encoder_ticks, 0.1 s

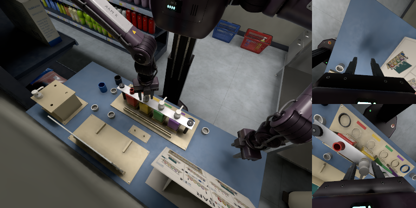R joints 99 14 -128 115 -54 -6 -28, 337 -55 141, 0 -1 -100, -55 83 0, 46. L joints 80 73 -112 95 -58 -5 36, 405 418 97, 0 -1 -100, 97 26 0, 41. Torso joints 890. Base. Camera 703 129 719, -51 -18 -84, -39 92 4
3178,2211,592,3360,1433,1981,1735,46,2959,2875,772,3125,1383,1989,2460,41,890,0,0,2048

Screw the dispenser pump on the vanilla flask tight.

3172,2213,586,3359,1442,1971,1668,6,2958,2875,771,3126,1384,1988,2460,41,890,0,0,2048
